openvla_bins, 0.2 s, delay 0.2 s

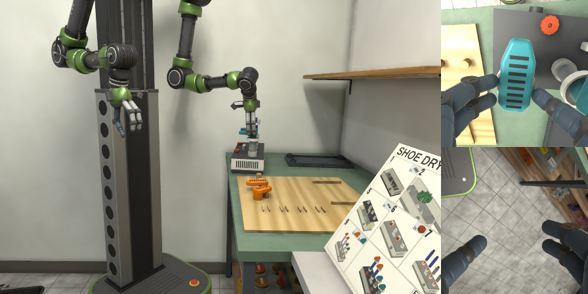R -301 -56 1013, 27 96 -4, 72 -23 -65, 60, tips 0 -39 145, 12 38 146, -12 38 146. L 138 -70 1360, 7 98 18, 14 -18 97, 36, tips 0 27 144, 12 -26 146, -12 -27 146. Base. Camera 396, 1 -98 -21

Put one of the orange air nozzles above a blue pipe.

128 128 128 128 128 128 121 128 128 128 128 128 128 128 128 128 132 124 114 130 152 133 125 128 128 128 128 128 128 128 128 128 128 128 128
